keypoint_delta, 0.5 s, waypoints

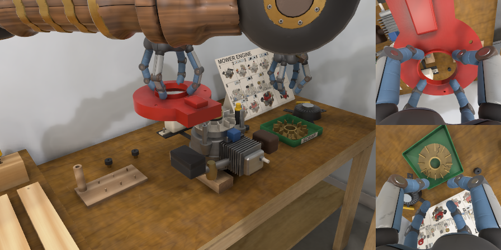R 382 450 1200, 0 100 -1, -77 0 64, 64, tips 0 -41 178, 41 -1 178, 0 42 179, -42 0 179. L -58 301 845, -1 100 0, -37 -1 -93, 91, tips 0 54 178, 56 0 178, 0 -57 178, -55 0 178. Base. Camera 1373, -2 45 89, 100 4 0

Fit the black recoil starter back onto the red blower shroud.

R609552591524499547477499457t500501500i500500500m501500499r500500500 L618508585506501515495500487t500479494i461496484m500540485r536495487 B500500500
